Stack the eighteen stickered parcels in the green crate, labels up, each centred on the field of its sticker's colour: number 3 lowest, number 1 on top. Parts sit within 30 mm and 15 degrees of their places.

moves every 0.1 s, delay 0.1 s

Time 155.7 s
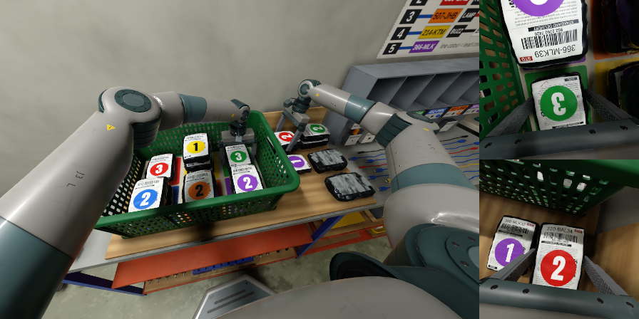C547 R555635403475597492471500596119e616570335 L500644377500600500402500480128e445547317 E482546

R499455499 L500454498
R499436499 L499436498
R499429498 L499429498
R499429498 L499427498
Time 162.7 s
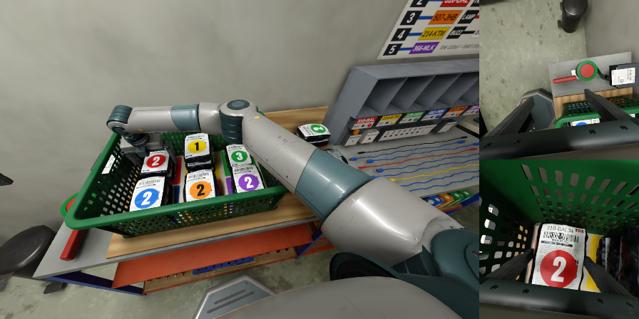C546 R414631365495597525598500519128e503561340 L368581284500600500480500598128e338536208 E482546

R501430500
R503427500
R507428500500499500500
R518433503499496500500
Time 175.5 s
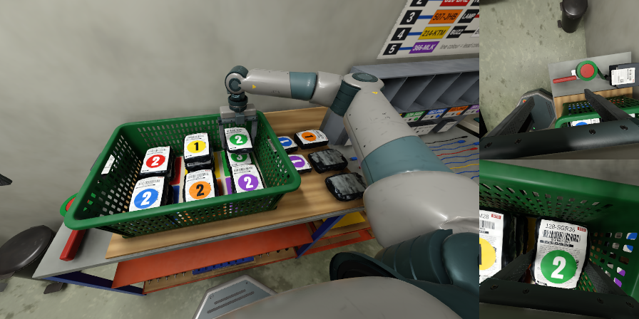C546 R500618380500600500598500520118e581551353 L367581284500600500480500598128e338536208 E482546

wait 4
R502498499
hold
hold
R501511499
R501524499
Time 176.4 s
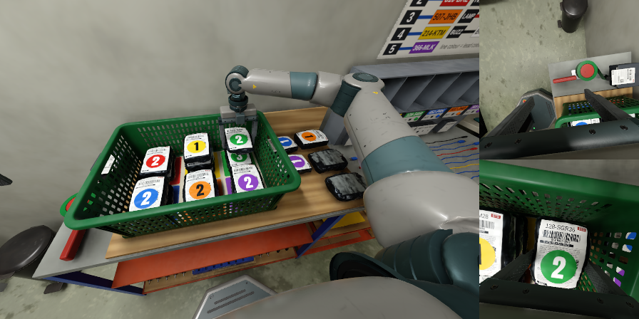C546 R500618380500600500598500520118e581551353 L367581284500600500480500598128e338536208 E482546

R502531499
R502528500
R502521500
R501516499
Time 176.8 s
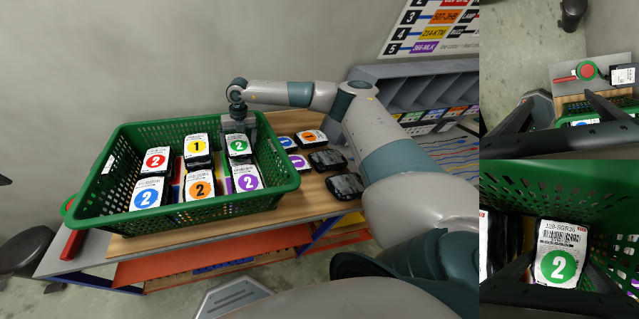C546 R501629380500600499598500520118e581557352 L367581284500600500480500598128e338536208 E482546

R501510499
hold
hold
hold
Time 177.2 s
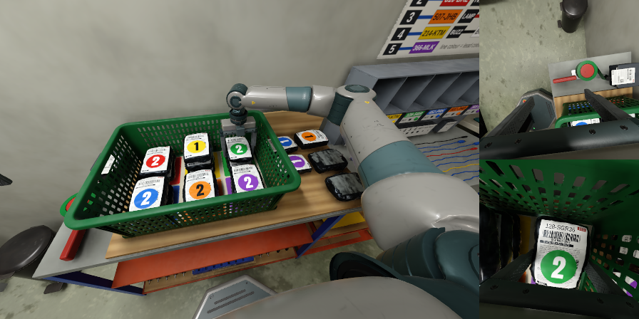C546 R501632380500600500598500520118e581558353 L367581284500600500480500598128e338536208 E482546

hold
R501499499500500500511
hold
hold
hold
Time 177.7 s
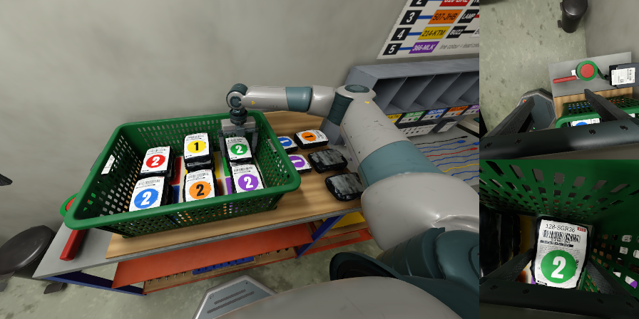C546 R501632380500600500598500520128e581558353 L367581284500600500480500598128e338536208 E482546

R501487499
R501465499
R501443500
R501432500
R503429499500499500500e499463498
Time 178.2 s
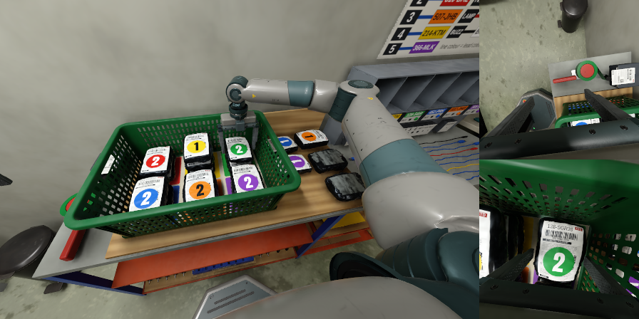C546 R501620380500600500598500520128e581551352 L367581284500600500480500598128e338536208 E482546

R506429498500497500500e499462497
R513435498501492500500e508465494
R522446497502485500500
R530462496503480501500
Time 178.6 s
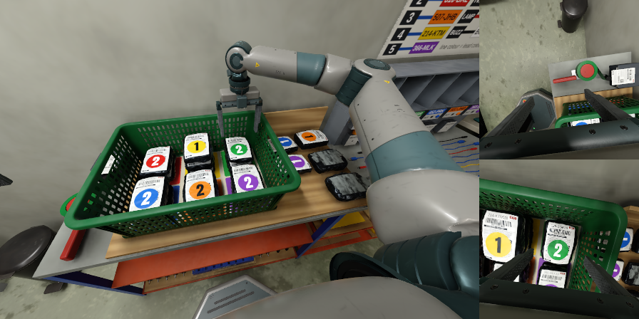C546 R503597380500600501597500525128e584539351 L367581284500600500480500598128e338536208 E482546

R535478496504477501500
R536490496504476502500
R535497496503476502500
R534500496503476502500
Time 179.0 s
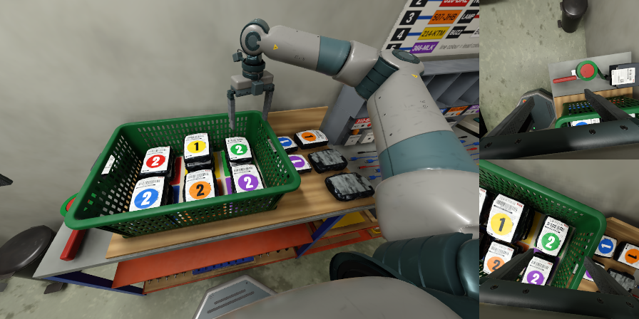C546 R514590379497600505587500550128e596538347 L367581284500600500480500598128e338536208 E482546

R534501496503476502500
R534502496503476502500
R535501495502476503500
R534501495502476503500
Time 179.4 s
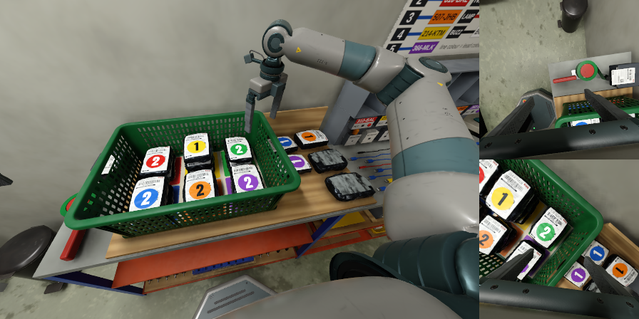C546 R525590378493599507569500572128e609542341 L367581284500600500480500598128e338536208 E482546

R534500495502476503500
R534501495502476503500
R534501495502476503500
R534501494501476504500
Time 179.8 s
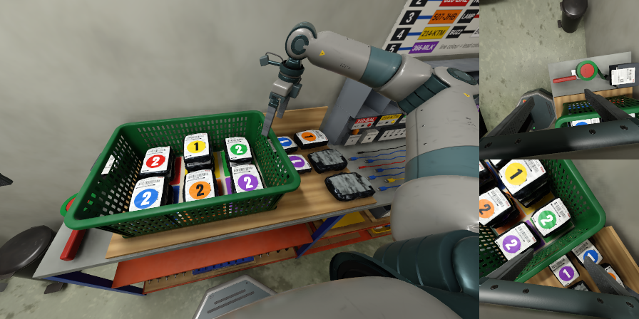C546 R536591376487599507546500589128e620545334 L367581284500600500480500598128e337536208 E482546

R534501494501476504500
R534501494501476504500
R534501494501476504500
R533501494500476504500
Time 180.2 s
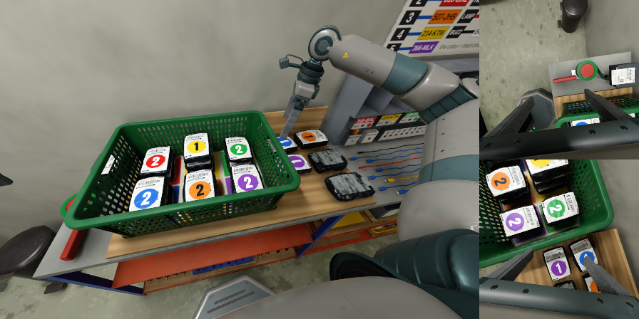C546 R547591374481598504520500598128e630548326 L367581284500600500480500598128e337536208 E482546

R533502493500476504500
R532512493500477503500e519506481
R530527494500479503500
R524545495500484502500
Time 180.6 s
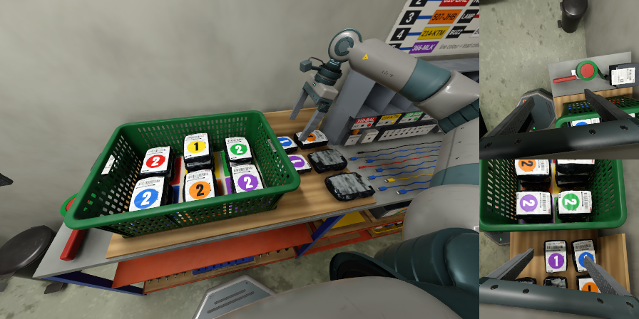C546 R558594373476597498492500600128e637551319 L367581284500600500480500598128e337536208 E482546

R515559497500490501500
R507567498
R502569499500499500500
R500557498
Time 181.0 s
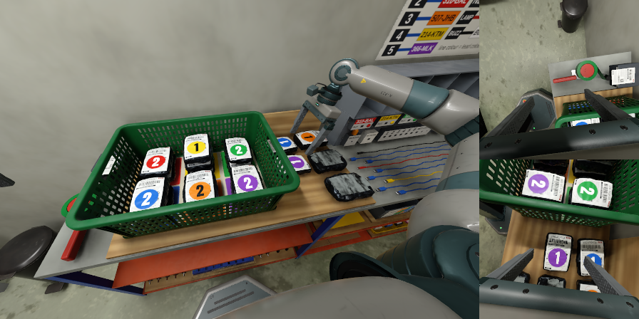C546 R563614372475597495480500598128e640558316 L367582284500600500480500598128e337536208 E482546

R500535498
R500514499
hold
hold
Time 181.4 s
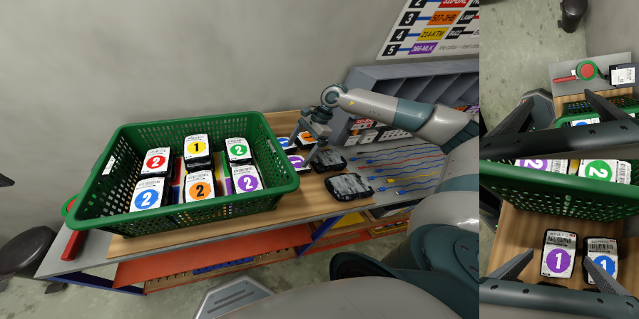C546 R563626372475597495480500598128e640561315 L367582284500600500480500598128e337536208 E482546

hold
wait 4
R499514501
R499528502
R500540501e496510504
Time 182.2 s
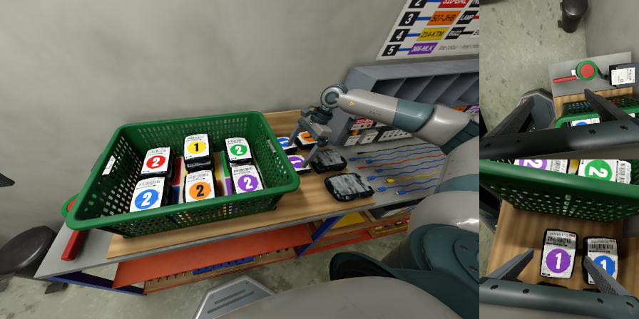C546 R563628372475597495480500598128e640562316 L367582285500600500480500598128e337536208 E482546

R500540500e497509503
R501537499e497508503
R500531499
R500521499
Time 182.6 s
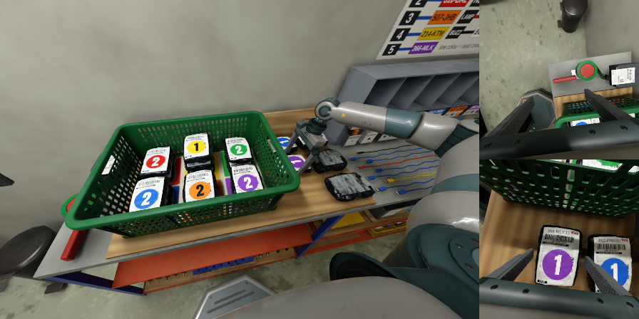C546 R563641372475597495480500598128e639564316 L367581284500600500480500598128e337536208 E482546

R500510499
hold
hold
hold
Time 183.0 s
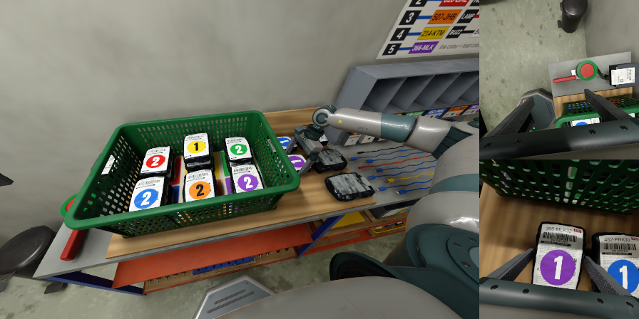C546 R563645372475597495480500598128e639565317 L367581284500600500480500598128e337536208 E482546

R500499499500500500460
R500499499500500500460
R500499500500500500460
R500499500500500500490
R500487500500500500490
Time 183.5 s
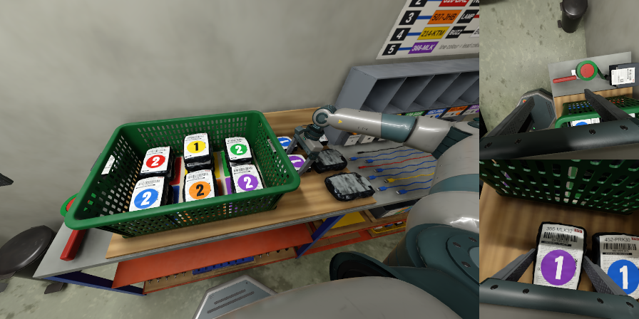C546 R563645372475597495480500598118e639565317 L367581284500600500480500598128e337536208 E482546

R500465500500500500490
R500444500
R500430499
R501427499
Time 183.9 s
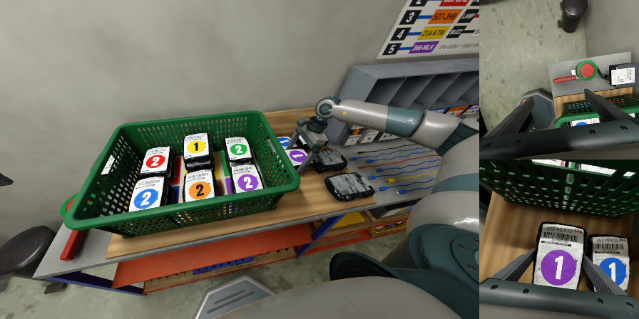C546 R563631372475597495480500598118e640561316 L367581284500600500480500598128e337536208 E482546

R500427499
R500428498e497479504 Le500500502
R498428498500501500500
R493432495500505500500
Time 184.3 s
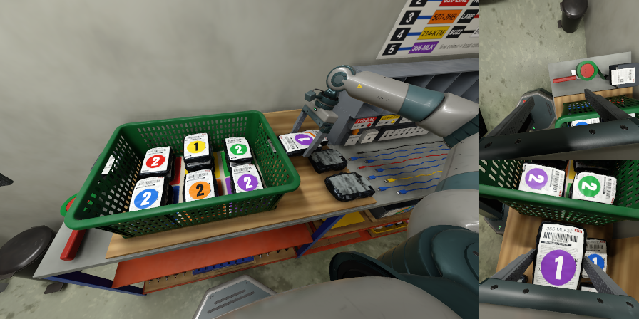C546 R563607372475597495481500598118e639554317 L367581284500600500480500598128e337536208 E482546

R485439490500512500500
R478454485500518500500
R473470483500521500500
R471485482500523501500
